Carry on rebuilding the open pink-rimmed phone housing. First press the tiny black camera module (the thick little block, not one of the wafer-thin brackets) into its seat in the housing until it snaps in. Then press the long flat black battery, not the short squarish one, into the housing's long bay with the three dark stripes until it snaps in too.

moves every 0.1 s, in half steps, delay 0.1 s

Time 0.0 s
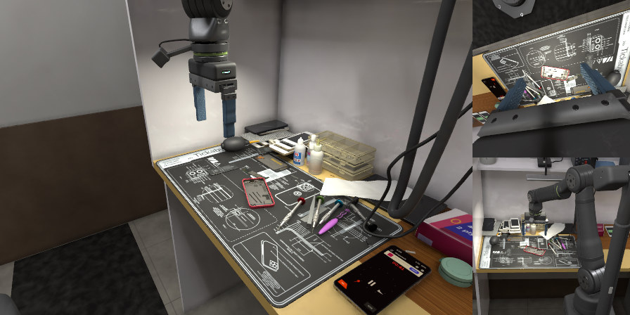C526 R490551390500600500447500585110

hold
R511506496501502498500
R526514487502506496460
R548528476502514495460
R573540465505522489460
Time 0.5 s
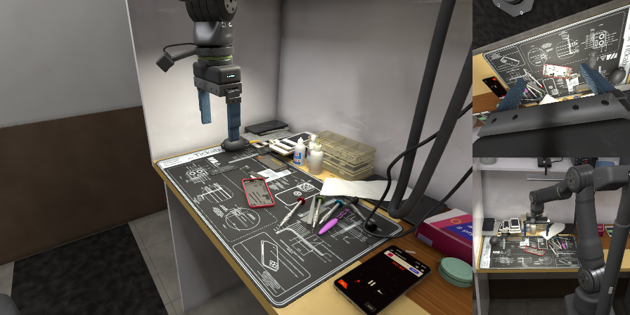C526 R495554388503600501452500588110

R588546457507526485500
R597548452507528485460
R602550450505528485460
R605552449504528482460
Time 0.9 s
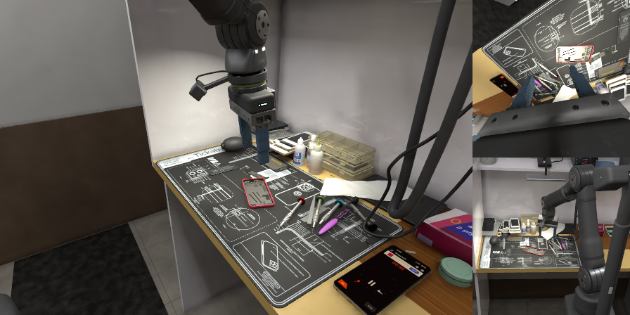C526 R516564378513599504471500596070

R603550448504528482460
R605552449503530484460
R601552452501528483500
R604556451499528482465
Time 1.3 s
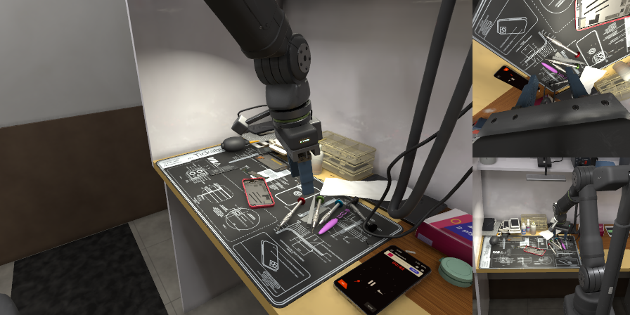C526 R538576367525597502492500600034

R598554454500524485500
R594556457501520487500
R579552468500512491500
R564550476
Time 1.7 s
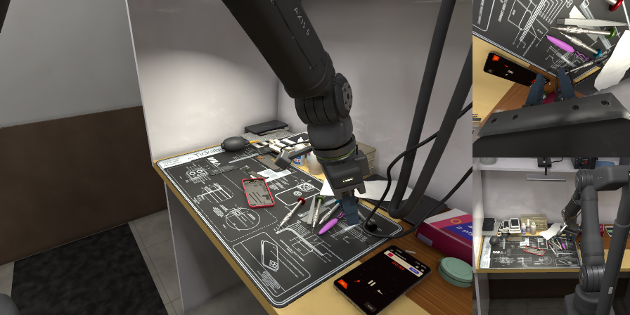C526 R558588358533594498506500600021

R544540485
R528530491
R516518499
hold
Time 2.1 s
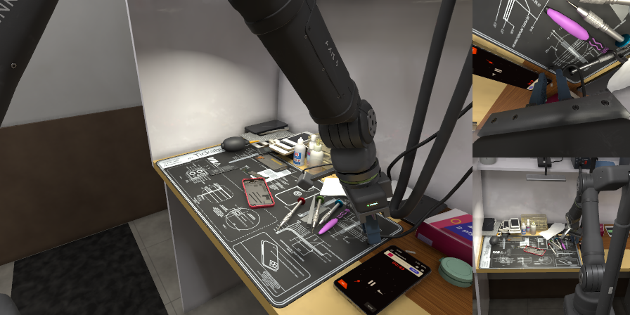C526 R565595356534594498506500600021

hold
R498502499
R498508499500504500500
R500512500500508500500
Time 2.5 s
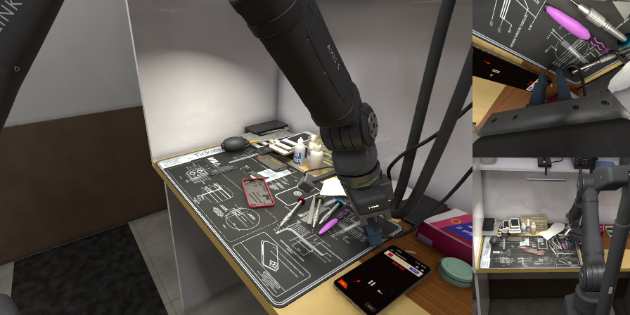C526 R565595356534594497507500600021

R500512500500508500500
R500510500
R500506500
R500504500
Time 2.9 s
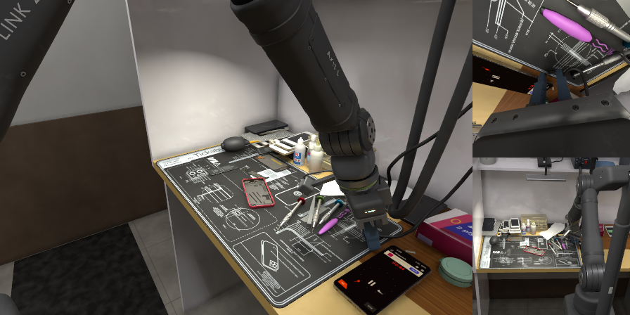C526 R565598356534594496511500599021

hold
hold
hold
R500500500500500500479
hold
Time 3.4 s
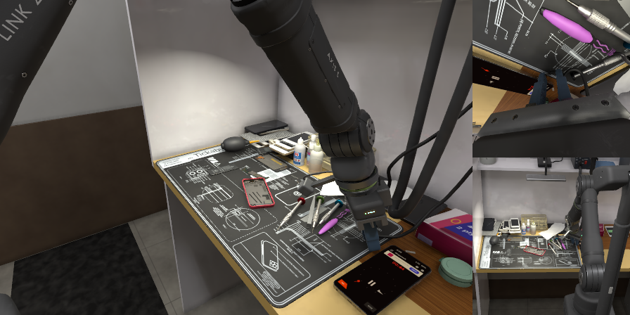C526 R565598356534594496511500599021

hold
hold
hold
hold
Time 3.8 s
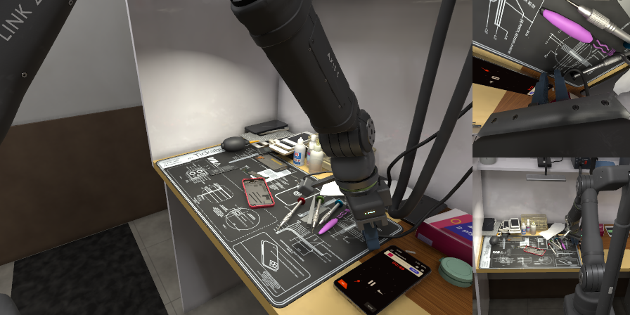C526 R565598356534594496511500599015

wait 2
R488484508500502500500
R474468519500506500500
R455460541500520500500
R439464562500534500500
R424468584500546500500
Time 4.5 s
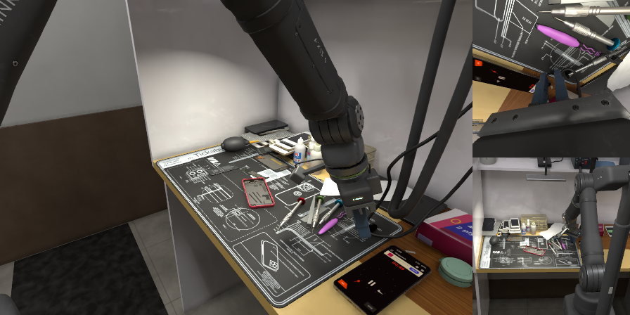C526 R558591362533594493521500598015

R420476593500554500500
R423486597500558500500
R421492600501560503500
R424498599501560503500
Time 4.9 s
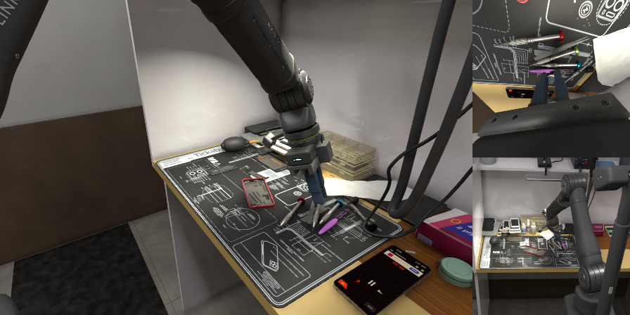C526 R541587382528594480558500582015

R423504601500560500500
R431510594500558500500
R436514587502558501500
R447520573502556501500
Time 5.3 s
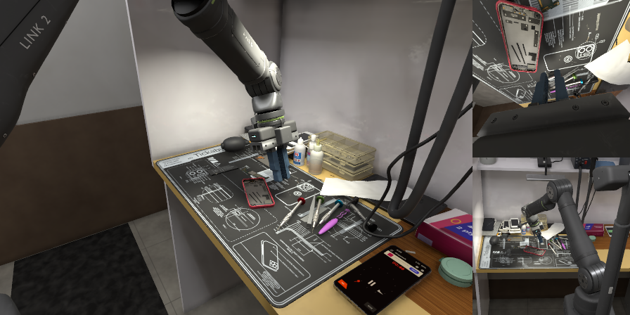C526 R524588403516594470588500548015

R458524558500552500500
R474526539500542500500
R486522520500526500500
R494514508
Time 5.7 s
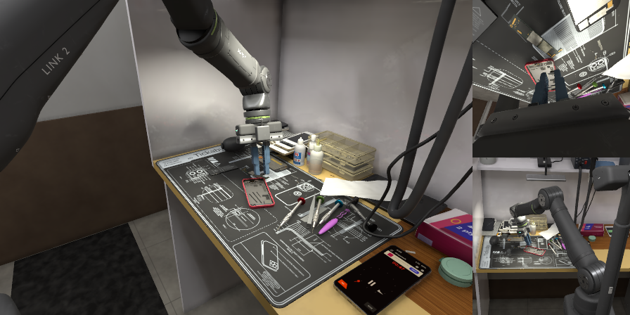C526 R516592414505594466599500515015

hold
R500500500502500501500
hold
hold
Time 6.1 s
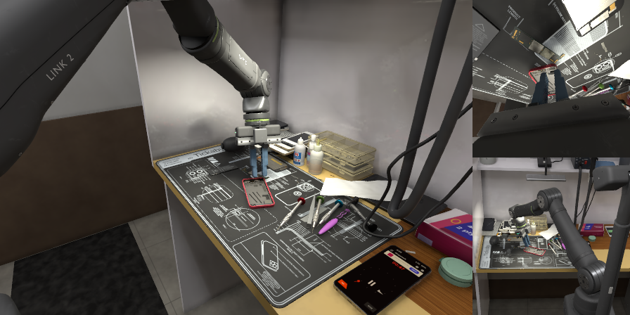C526 R516594415504594466599500512015

R502504501
R502508501
R500510500
R500508500
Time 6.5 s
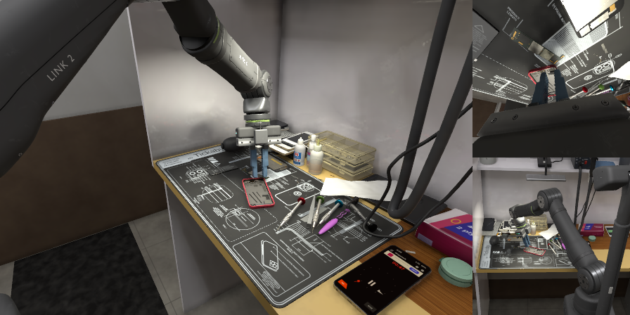C526 R516595415504594466599500512015

hold
R500502500500500500510
R500500500500500500505
hold
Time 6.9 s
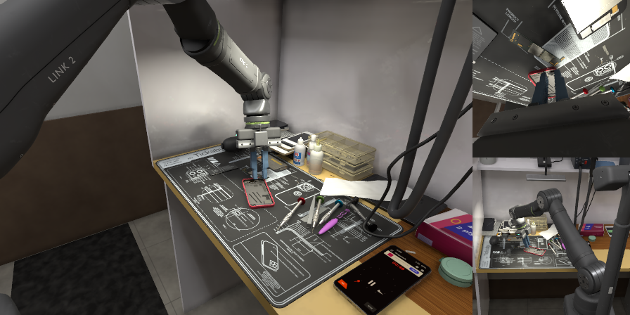C526 R516596415504594466599500512023

hold
hold
hold
R507500499515500500500
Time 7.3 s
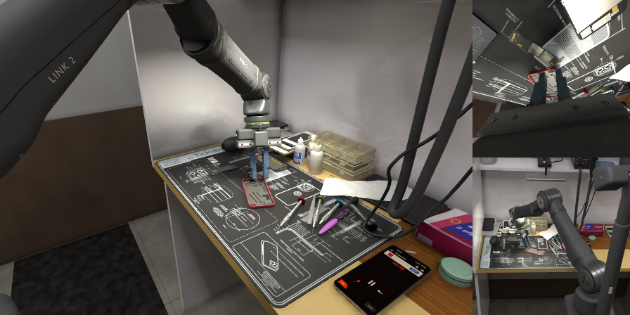C526 R516596415504594466599500512020

R513500500530500503500
R519500498535500505500
R518504499533500504500
R513504500530500503500
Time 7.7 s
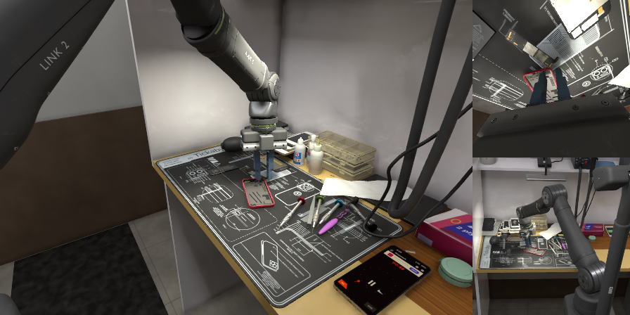C526 R519596415501599489599500513020

R507504499523500502500
R503506499513500501500
R502508501
R499510502
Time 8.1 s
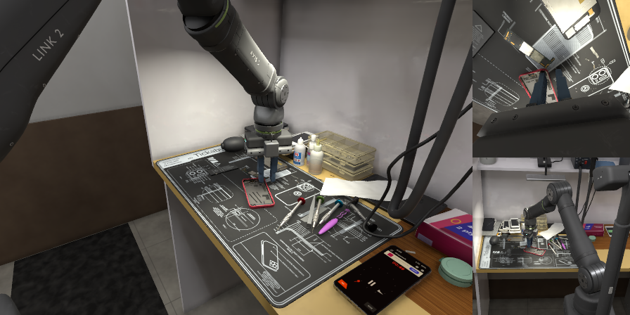C526 R520597415500600500599500513020

R500510500
R500514500
R500516500
hold
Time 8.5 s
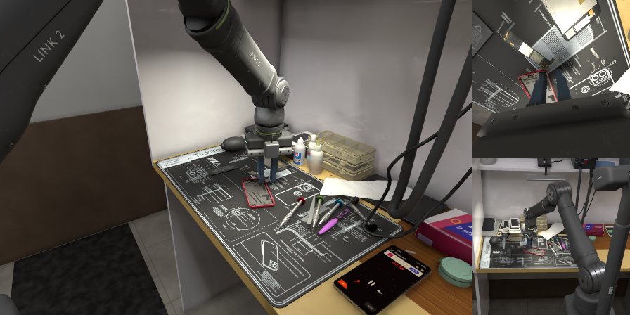C526 R520598415500600500599500513020

hold
R495496502
R485476509500498500500
R456466528500494500500
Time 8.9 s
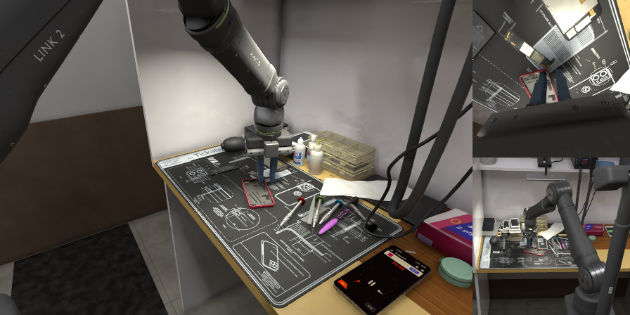C526 R519595416499600500599501513020

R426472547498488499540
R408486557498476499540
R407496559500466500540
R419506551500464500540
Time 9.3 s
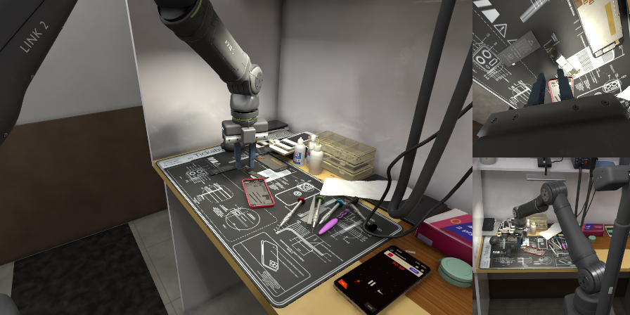C526 R501592426500600500596500529047

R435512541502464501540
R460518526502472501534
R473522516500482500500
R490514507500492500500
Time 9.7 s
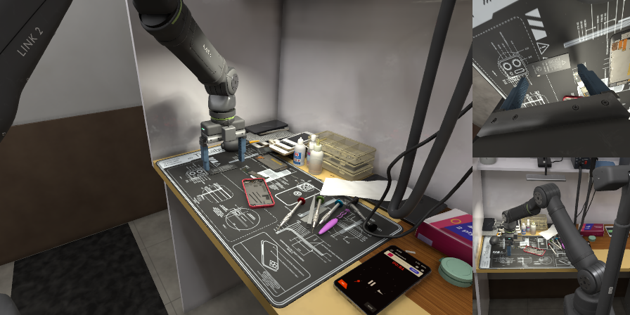C526 R491595433500600500587500549099

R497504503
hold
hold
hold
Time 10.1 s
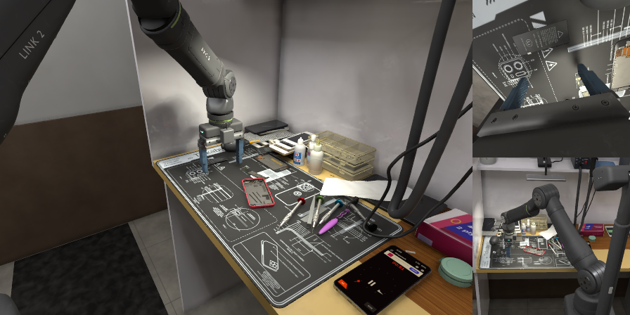C526 R490596433500600500587500550099

hold
R490500517500500500497
R480500535
R474502547
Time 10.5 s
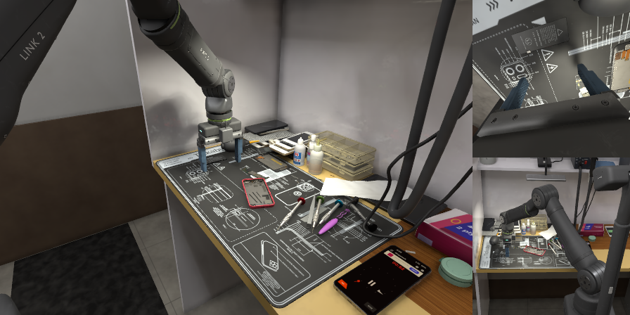C526 R488596437500600500587500550099

R472502551
R476500544
R484500530
R493500516
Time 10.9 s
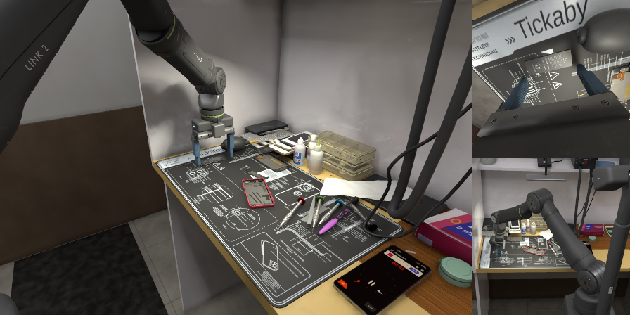C526 R483596446500600500587500550096

hold
hold
R500500500
hold
R498506505
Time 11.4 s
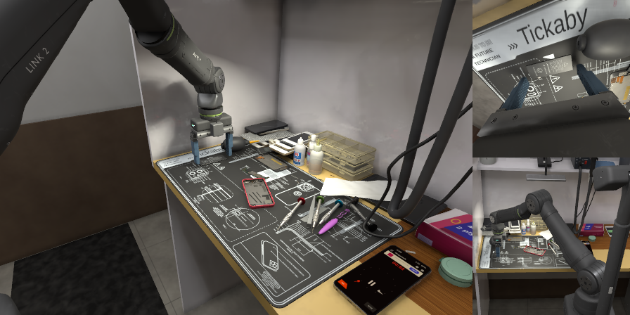C526 R483596446500600500587500550096

R494510508
R495510506
R499506502
R500506500
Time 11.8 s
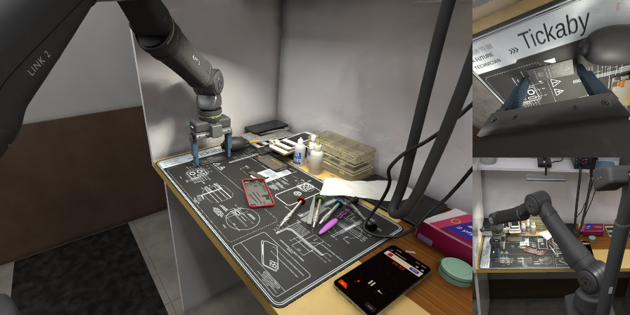C526 R482598448500600500587500550096

hold
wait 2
R500500500500500500460
R500500500500500500460
R500500500500500500460
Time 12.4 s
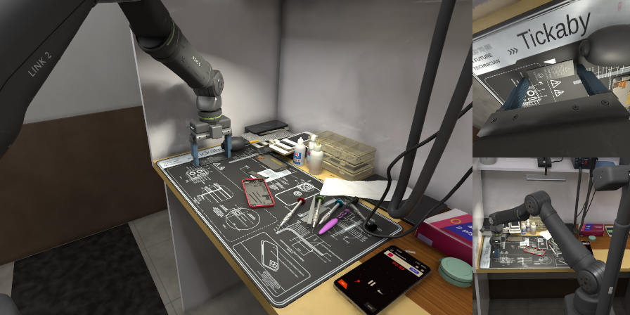C526 R482598448500600500587500550096

hold
R500510496497500501490
R500502500500500500460
R500504500500500500460
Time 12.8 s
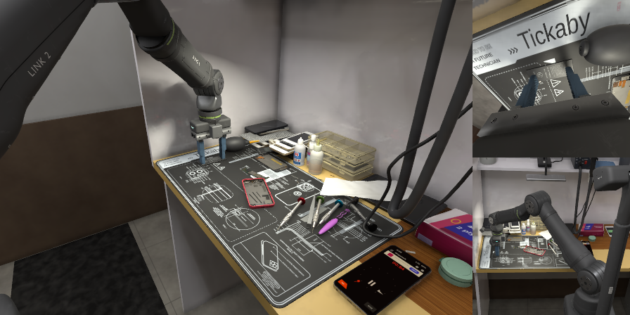C526 R482598448500600500587500550056

R500502500500500500460
R500502500500500500460
R500502500500500500475
hold
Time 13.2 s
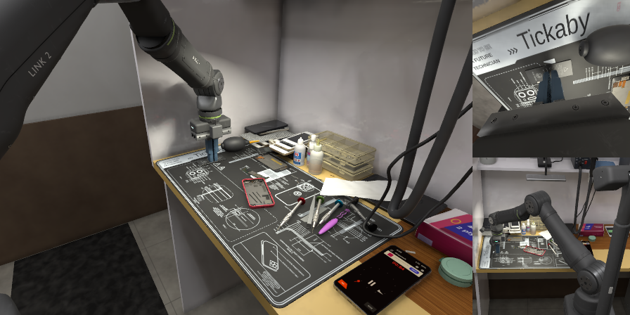C526 R482598448500600500587500550000

hold
hold
hold
R500498500
R500494500500500500540
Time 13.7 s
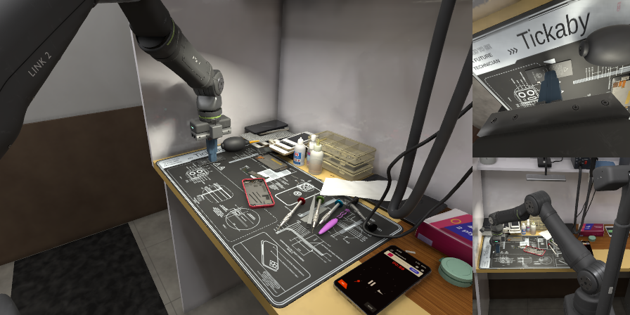C526 R482598448500600500587500550000

R500492500500500500540
R500496500500500500540
R500498500500500500540
R500500500500500500540
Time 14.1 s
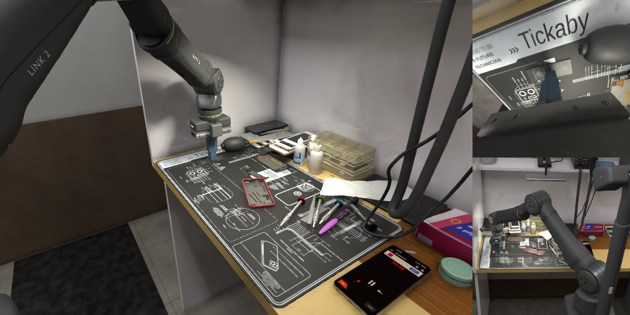C526 R482597448500600500587500550014

R500500500500500500540
R500500500500500500540
R500500500500500500540
R500500500500500500521
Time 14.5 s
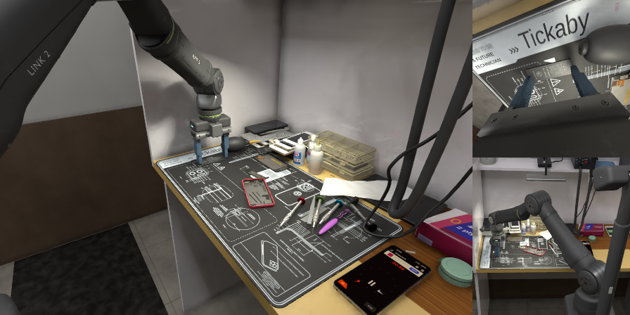C526 R482597448500600500587500550094

hold
hold
R498504499
R496508498
R496508498
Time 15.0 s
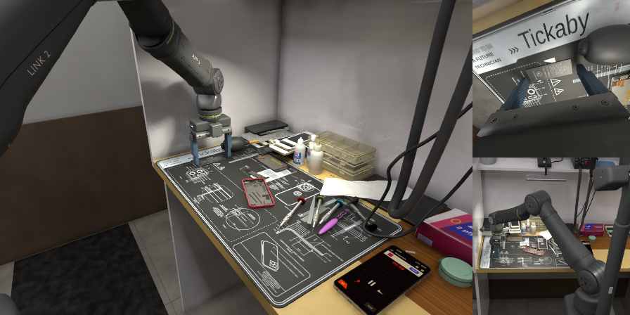C526 R482598447500600500587500550096

R498506499
hold
hold
hold
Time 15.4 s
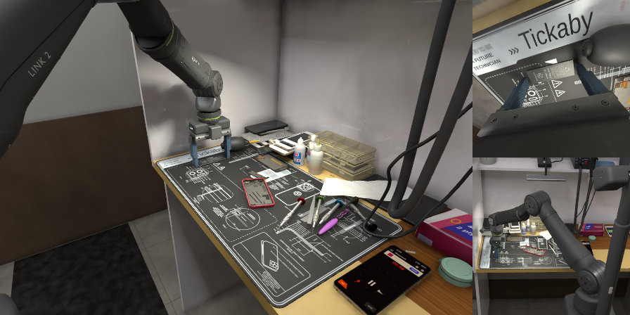C526 R481599447500600500587500550096

R502500501500500500460
R502500501500500500460
R500500500500500500460
R498500499500500500460
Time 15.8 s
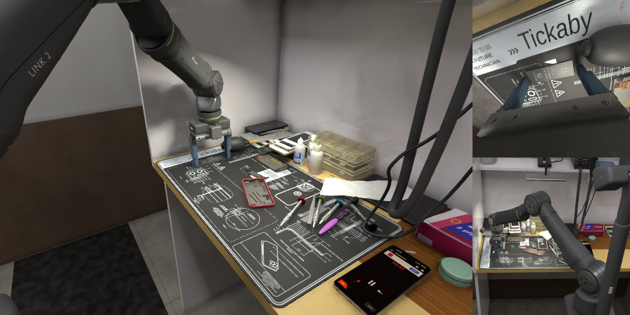C526 R482599447500600500587500550087

R500500500500500500490
R500500500500500500490
R500500500500500500490
hold
hold
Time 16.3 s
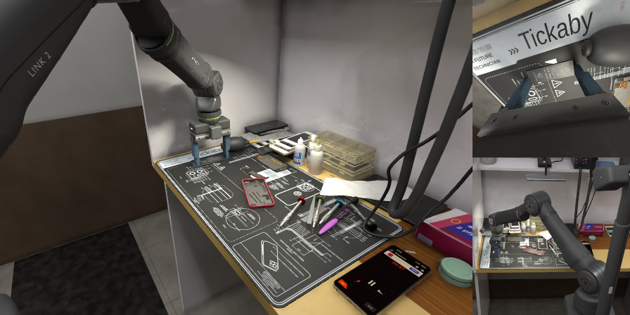C526 R482599447500600500587500550087

hold
hold
R508488488500498500500
R517476473500494500500
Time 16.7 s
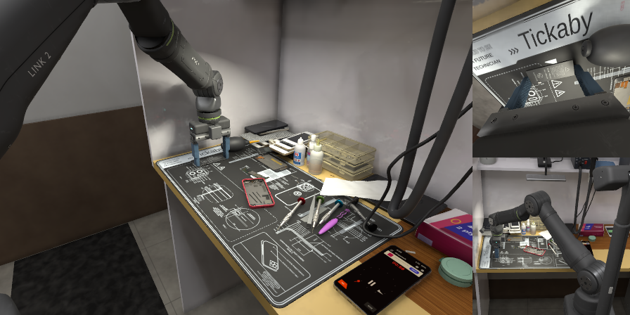C526 R482598446500600500587500550087

R533472451502480501500
R544480432500464500500
R553482417500450500500
R555488413498444499500
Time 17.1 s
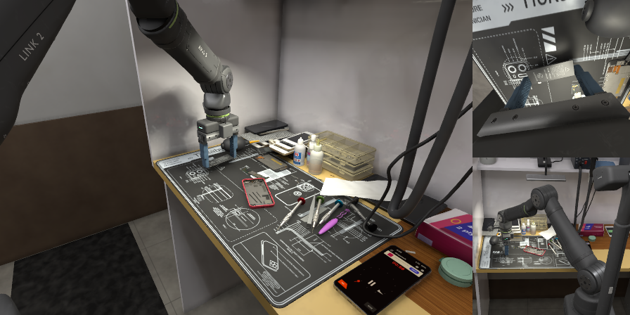C526 R491593433500600500572500570087

R560492407498438499500
R559496410498438499500
R557498414500438500500
R547504425499438502500
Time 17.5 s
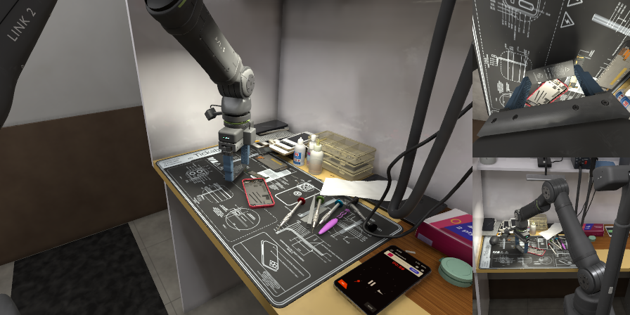C526 R504592414500600500533500594087

R540506437498440499500
R532508449498442499500
R522508466500458500500
R514510478500472500500
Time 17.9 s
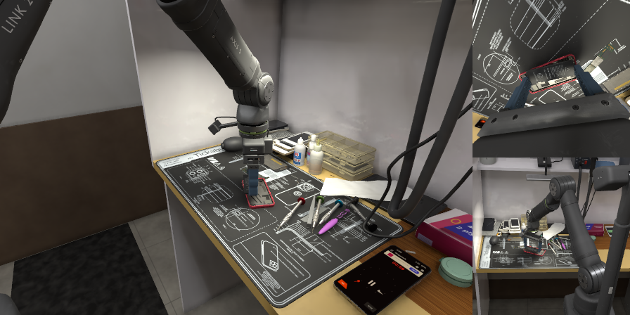C526 R511594402500600500493500600087

R507508490
hold
R500500500500500500500
hold
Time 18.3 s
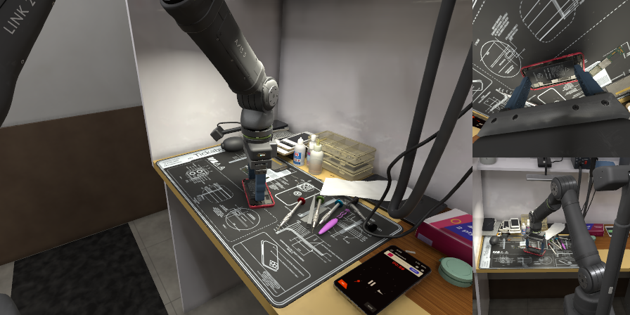C526 R512594401500600500488500599087

hold
R500506500
R499514502
R499514502
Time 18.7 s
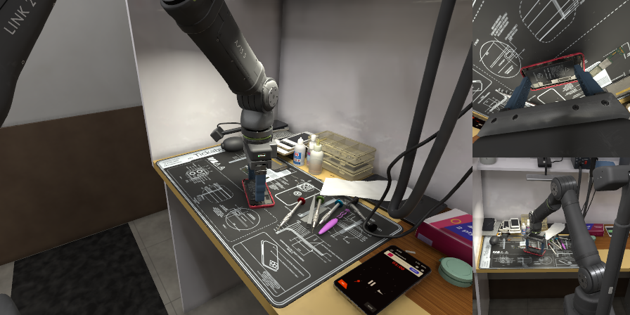C526 R512596401500600500488500599087

R498510499
R498506499
R500504500500500500510
R500502500500500500503
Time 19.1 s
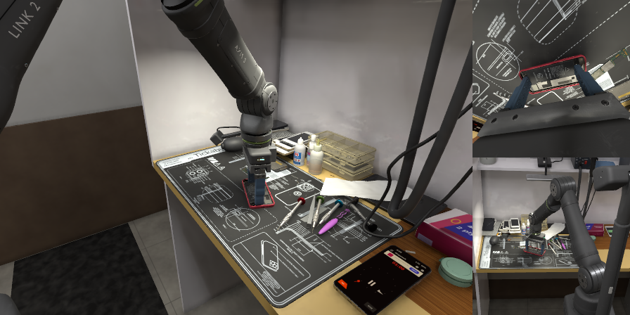C526 R512597401500600500488500599087

hold
hold
hold
hold
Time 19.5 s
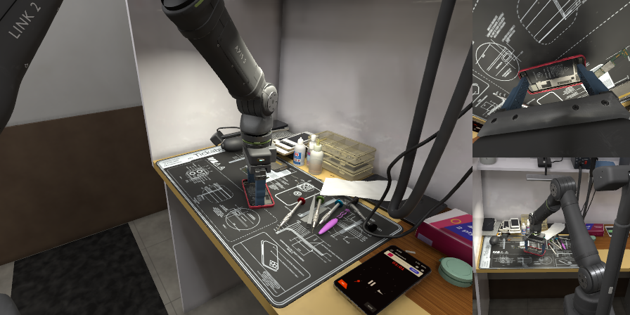C526 R512598401500600500488500599090

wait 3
R494496499
R490494498500500500460
hold
R498498499
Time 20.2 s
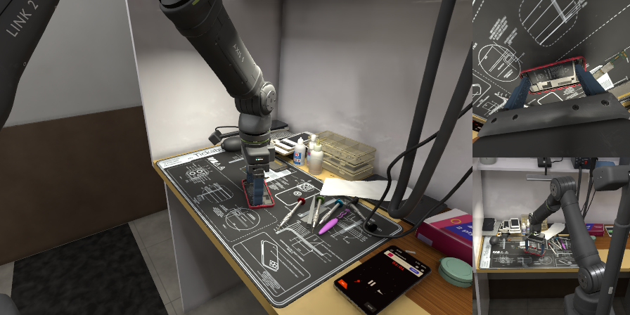C526 R511597401500600500488500599084

hold
hold
hold
R500502500
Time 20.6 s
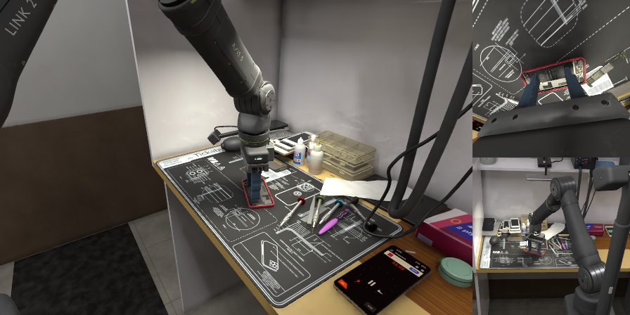C526 R511597401500600500488500599050

R500504500
R500506500
R500508500
R500508500
